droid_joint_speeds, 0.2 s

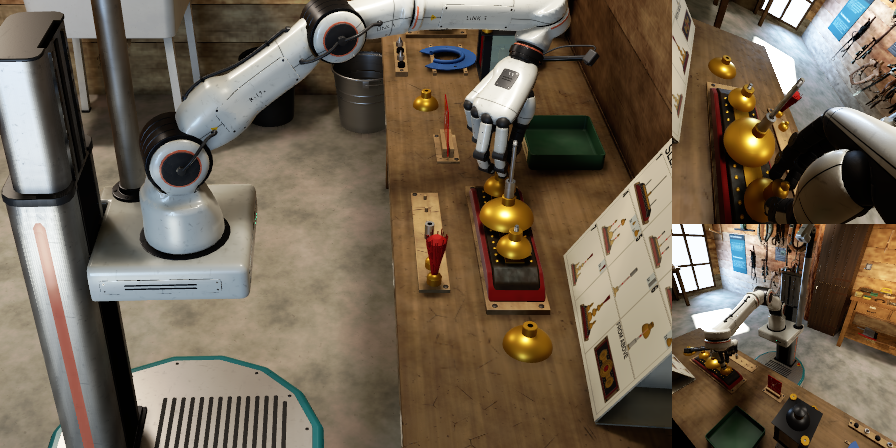R joints -16 50 48 -81 149 85, 670 76 126, 0 -1 -100, -67 -74 0, 19, tips 22 46 177, 34 86 178, 8 86 177, -14 61 79, -31 59 72. Torso joints 440. Base. Camera 326 -1452 1040, 1 82 -57, 100 -2 -1

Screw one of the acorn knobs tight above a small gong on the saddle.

[-0.13, -0.46, 0.77, 0.56, -1.27, 0.22, 0.84, 0.001, -0.011, 0.001, 0.001, 0.016, 0.001, 0.000, 0.015, 0.001, 0.000, 0.000, 0.000, 0.000, 0.000, 0.000, 0.000, 0.000, 0.000, 0.00]
